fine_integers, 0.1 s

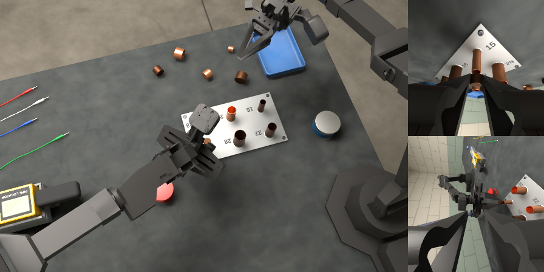R 420 -264 227, -50 80 -33, 29 -21 -93, 24. L 318 -150 71, 37 -52 -77, 81 58 0, 16. Camera 51 -53 859, 34 -11 -93, -32 -95 0
42037,-26367,22696,-18078,-6521,2913,2428,31835,-14996,7111,11433,22244,-4092,1573

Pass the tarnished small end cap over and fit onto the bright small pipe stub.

42039,-26369,22696,-18067,-6502,2910,2428,31891,-15055,6808,11421,22215,-4099,573
